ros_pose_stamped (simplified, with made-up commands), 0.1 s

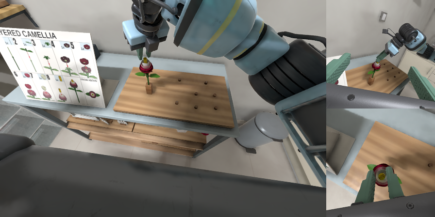R 566 124 224, 36 28 -89, 61 -79 0, 22. L 395 367 367, 64 -77 -7, -76 -64 7, 110. Base. Camera 209 9 448, 53 7 -85, 13 -99 0
right_pose: {position: {x: 0.5660, y: 0.1240, z: 0.2237}, orientation: {x: -0.919, y: -0.315, z: -0.224, w: 0.077}}
right_gripper: {position: 0.0218}
left_pose: {position: {x: 0.3954, y: 0.3671, z: 0.3671}, orientation: {x: 0.673, y: -0.287, z: 0.608, w: 0.310}}
left_gripper: {position: 0.1100}
base: {forward: 0.0000, left: 0.0000, turn_left: 0.000}

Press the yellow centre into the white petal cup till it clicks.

right_pose: {position: {x: 0.5673, y: 0.1251, z: 0.2304}, orientation: {x: -0.934, y: -0.320, z: -0.153, w: 0.052}}
left_pose: {position: {x: 0.3955, y: 0.3674, z: 0.3666}, orientation: {x: 0.673, y: -0.286, z: 0.608, w: 0.310}}
